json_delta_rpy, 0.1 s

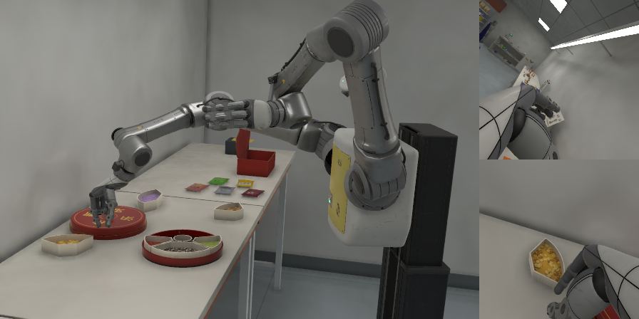R 797 -93 92, -5 29 -96, 88 -44 -17, 6, tips 16 35 134, 17 66 136, 7 47 80, -11 43 71. L 490 225 478, 99 -2 -13, -4 -99 -14, 104, tips 9 10 133, 25 -112 135, 6 -113 135, -11 -113 131. Base. Camera 487 1536 670, -5 -97 -22, -100 4 4

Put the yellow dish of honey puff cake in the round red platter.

{"right": {"position": {"x": 13.1, "y": -5.8, "z": 0.2}, "rotation": {"roll": 2.8, "pitch": -1.8, "yaw": -7.3}, "grip": 0.05}}
